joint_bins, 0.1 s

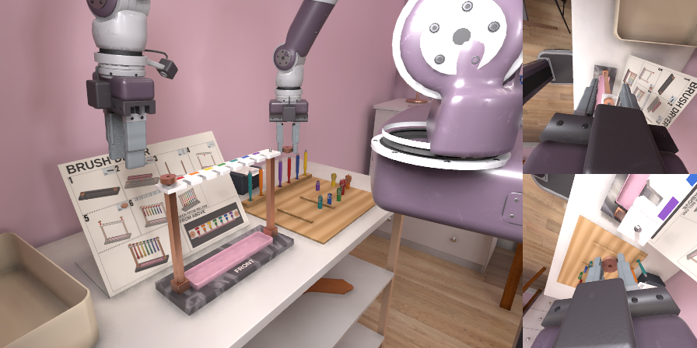R joints -5 20 44 85 -1 31 -118, 444 -156 249, 1 -1 -100, 83 55 0, 28. L joints 12 26 15 97 -3 36 74, 480 282 334, 9 5 -99, 99 -13 8, 42. Torso joints 874. Base. Camera 18 573 486, 54 -77 -35, -82 -57 -1

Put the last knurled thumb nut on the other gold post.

120 125 123 127 128 137 102 1 123 131 129 125 129 130 173 114 128 128 128 128
